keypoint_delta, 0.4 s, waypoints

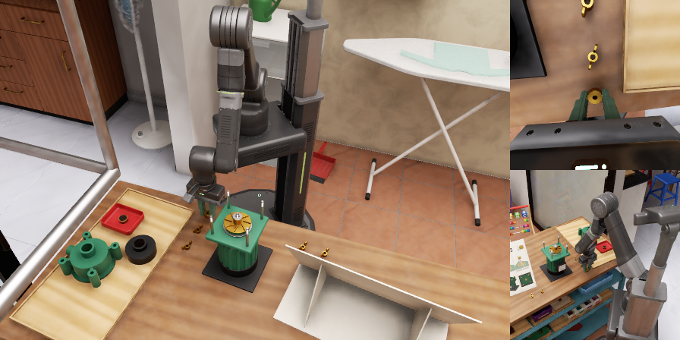R -135 1011 902, 0 100 0, -92 0 38, 24. Base. Camera 1037, 1 67 74, 100 -2 0

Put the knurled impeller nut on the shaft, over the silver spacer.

R502354497480500518521500482 B500500500
